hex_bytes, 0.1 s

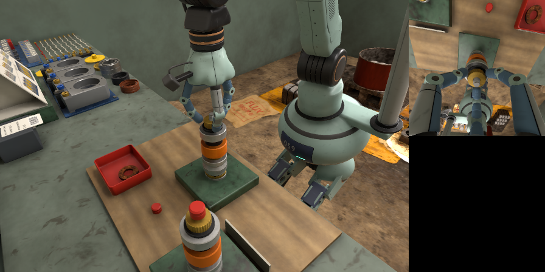R -7 304 470, 0 100 0, -26 0 97, 39, tips 0 -28 147, 23 14 146, -24 13 147. Base. Camera 1365, -4 60 80, 100 7 0

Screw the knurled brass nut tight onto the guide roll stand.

800800800806802573B118008008008008008007F980E7FF800800800
